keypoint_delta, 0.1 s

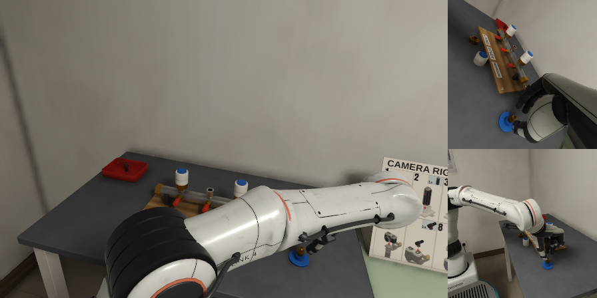R 252 522 552, 7 99 14, -45 -10 89, 27, tips 21 42 177, 34 91 178, 9 91 178, -14 57 94, -30 55 85. Base. Camera 595, 3 44 90, 100 -8 0

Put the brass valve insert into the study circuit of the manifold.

R500518502497500505501501496t501506499i500498500m500499499r500500500l500500499 B500500500
